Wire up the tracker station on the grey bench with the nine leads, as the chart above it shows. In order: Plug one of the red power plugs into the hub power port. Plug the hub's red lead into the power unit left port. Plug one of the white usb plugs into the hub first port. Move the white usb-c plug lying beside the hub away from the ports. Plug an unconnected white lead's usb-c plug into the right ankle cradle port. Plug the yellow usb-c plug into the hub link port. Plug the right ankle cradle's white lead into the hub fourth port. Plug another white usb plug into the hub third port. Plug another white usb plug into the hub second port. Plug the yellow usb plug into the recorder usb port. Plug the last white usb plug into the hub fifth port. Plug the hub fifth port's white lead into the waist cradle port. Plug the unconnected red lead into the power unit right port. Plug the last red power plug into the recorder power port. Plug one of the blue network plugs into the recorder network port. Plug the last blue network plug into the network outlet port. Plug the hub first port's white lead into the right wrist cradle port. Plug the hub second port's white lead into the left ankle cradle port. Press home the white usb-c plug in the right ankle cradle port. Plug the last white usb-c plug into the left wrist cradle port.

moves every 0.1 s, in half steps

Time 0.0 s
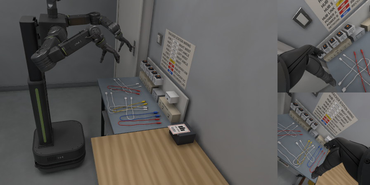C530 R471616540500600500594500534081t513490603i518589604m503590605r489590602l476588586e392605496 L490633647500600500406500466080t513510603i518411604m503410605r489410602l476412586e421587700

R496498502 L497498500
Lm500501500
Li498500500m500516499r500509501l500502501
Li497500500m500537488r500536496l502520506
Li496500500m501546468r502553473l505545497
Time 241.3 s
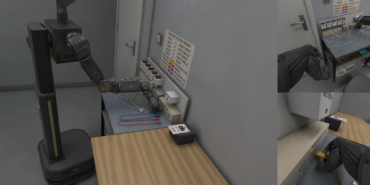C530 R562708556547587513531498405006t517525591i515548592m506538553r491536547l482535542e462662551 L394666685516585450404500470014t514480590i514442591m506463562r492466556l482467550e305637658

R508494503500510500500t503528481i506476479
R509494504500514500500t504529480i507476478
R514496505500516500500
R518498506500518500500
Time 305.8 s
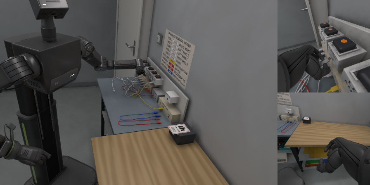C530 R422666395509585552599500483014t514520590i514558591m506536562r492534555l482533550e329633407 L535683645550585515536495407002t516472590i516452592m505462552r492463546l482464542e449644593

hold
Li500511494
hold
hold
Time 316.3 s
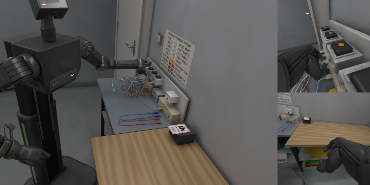C530 R422666395509585552599500483014t514520590i514558591m506536562r492534555l482533550e329633407 L536681645548585522541500409001t514471590i515452592m505462553r492463547l482464542e452643593

hold
hold
L502496501495508496500
L499498502489514494500
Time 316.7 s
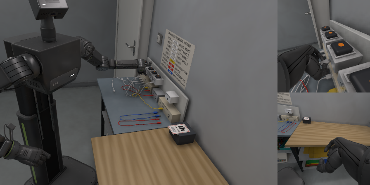C530 R422666395509585552599500483014t514520590i514558591m506536562r492534555l482533550e329633407 L536681645549585521540499408001t514471590i515452592m505462553r492463547l482464542e452643593

L497498500489514494500t505477483i506523481
L496500499492510497500
hold
hold
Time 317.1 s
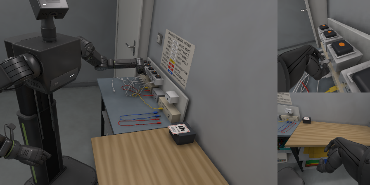C530 R422666395509585552599500483014t514520590i514558591m506536562r492534555l482533550e329633407 L536681645551585514535495407001t515471590i515452592m505462553r492463547l482464542e449643594

L500498497
L503498500t503480486i505520485
L506496499500496500500t502484490i503516489m500499499r500500499
L507496500500494500500t502483489i504517488
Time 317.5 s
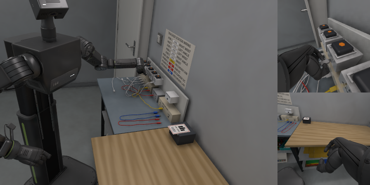C530 R422666395509585552599500483014t514520590i514558591m506536562r492534555l482533550e329633407 L536681645551585514536494407001t515471590i516452592m505462552r492463546l482464542e450643594

Lt503481487i504519486
Lt504479485i505522483
Lt505477483i506523481m500501501r500500501
hold
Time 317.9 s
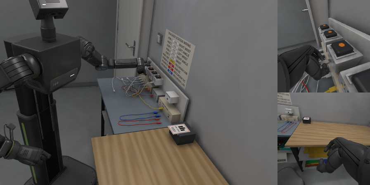C530 R422666395509585552599500483014t514520590i514558591m506536562r492534555l482533550e329633407 L536681645551585515538494408001t514471590i515452592m505462552r492463547l482464542e451643594

hold
L501498498500502500500
L498498499499506502500
L498500499499506504500
L498500499497504508500
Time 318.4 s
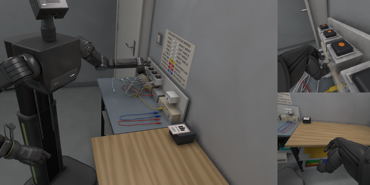C530 R422666395509585552599500483014t514520590i514558591m506536562r492534555l482533550e329633407 L536681645550585514536494407001t515471590i515452592m505462553r492463547l482464542e450643594

L498498499497502510500
L500498500496502512500
L500498500496502512500
L501500498497500510500
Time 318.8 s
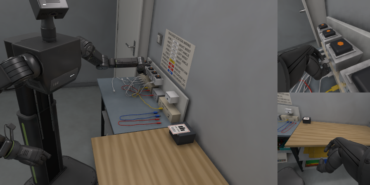C530 R422666395509585552599500483014t514520590i514558591m506536562r492534555l482533550e329633407 L536681645545589512535494407001t515471590i515452592m505462553r492463547l482464542e452641595

L503500500
L503498500499496504500
L506498499500494503500
L507498500
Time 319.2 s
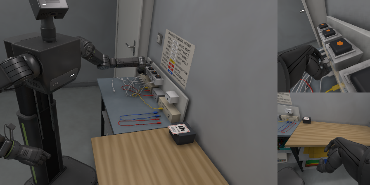C530 R422666395509585552599500483014t514520590i514558591m506536562r492534555l482533550e329633407 L536681645542590512537495407001t515471590i515452592m505462553r492463547l482464542e454641594

L507498500500496500500
hold
L504498501500498500500
hold
hold
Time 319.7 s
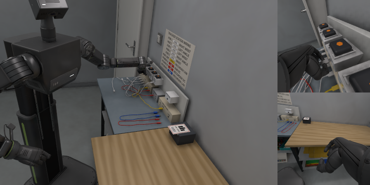C530 R422666395509585552599500483014t514520590i514558591m506536562r492534555l482533550e329633407 L536681645542590513539495408001t515471590i515452592m505462553r492463547l482464542e455640594

hold
L500498500500504500500
L497500500500508500500
L494500498
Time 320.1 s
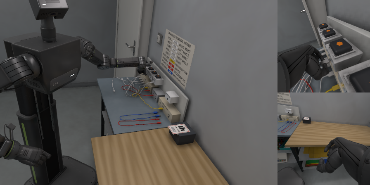C530 R422666395509585552599500483014t514520590i514558591m506536562r492534555l482533550e329633407 L536681645542590512538495407001t515471590i515452592m505462553r492463547l482464542e454640594

L494502498
L494502498t503478484i505521484
L496504499t501482488i504518488m500499499r500500499
L497504500t501486491i503514492
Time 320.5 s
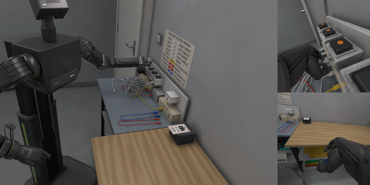C530 R422666395509585552599500483014t514520590i514558591m506536562r492534555l482533550e329633407 L535682644542590511536495407001t515471590i515452592m505462552r492463547l482464542e453641595

L502504501t500489493i502511494
L504502501500498500500
L507498500500496500500
L507498500
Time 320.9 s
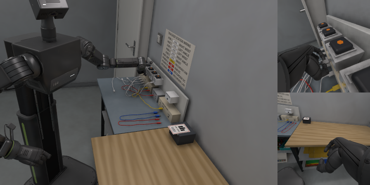C530 R422666395509585552599500483014t514520590i514558591m506536562r492534555l482533550e329633407 L536682645542590512537495407002t514472589i518452592m505462552r492464546l482464542e453641594

Lt503486492i500514491m500501501
Lt504484491i501516489
Lt505481489i502518487r500500501
Lt505479487i504520486
